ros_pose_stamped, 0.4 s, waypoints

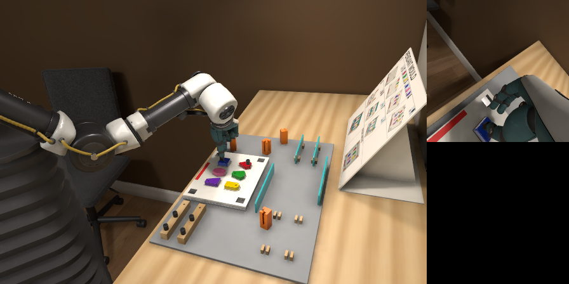R 571 -107 62, 0 -1 -100, 50 87 -1, 20, tips 14 29 124, 24 64 126, 6 64 125, -10 41 66, -21 39 59. Base. Camera 222 -856 559, 35 80 -49, 89 -45 -10
pose: {position: {x: 0.5714, y: -0.1071, z: 0.0617}, orientation: {x: 0.258, y: 0.966, z: -0.005, w: 0.002}}
gripper: {position: 0.0202}
thumb: {thumb_x: 0.0140, thumb_y: 0.0288, thumb_z: 0.1239}
index: {index_x: 0.0235, index_y: 0.0637, index_z: 0.1256}
middle: {middle_x: 0.0065, middle_y: 0.0642, middle_z: 0.1253}
ring: {ring_x: -0.0096, ring_y: 0.0406, ring_z: 0.0656}
little: {little_x: -0.0214, little_y: 0.0389, little_z: 0.0595}
base: {forward: 0.0000, left: 0.0000, turn_left: 0.000}

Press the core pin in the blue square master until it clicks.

pose: {position: {x: 0.5693, y: -0.1058, z: 0.0636}, orientation: {x: 0.257, y: 0.966, z: -0.003, w: -0.003}}
gripper: {position: 0.0188}
thumb: {thumb_x: 0.0168, thumb_y: 0.0301, thumb_z: 0.1254}
index: {index_x: 0.0233, index_y: 0.0638, index_z: 0.1254}
middle: {middle_x: 0.0064, middle_y: 0.0645, middle_z: 0.1253}
ring: {ring_x: -0.0096, ring_y: 0.0406, ring_z: 0.0658}
little: {little_x: -0.0213, little_y: 0.0391, little_z: 0.0596}
